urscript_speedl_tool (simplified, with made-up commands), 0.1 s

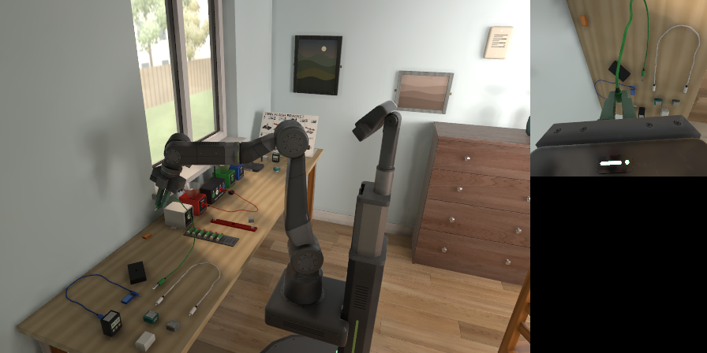R -361 579 1098, -36 93 -1, 87 32 -38, 11. Base. Camera 870, 0 40 92, 100 -1 0

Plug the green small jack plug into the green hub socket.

speedl(in_tool([-0.173, -0.071, -0.128, 0.10, -0.08, 0.71]), a=5)
rq_move(254)
set_base([0.000, 0.000, 0.00])
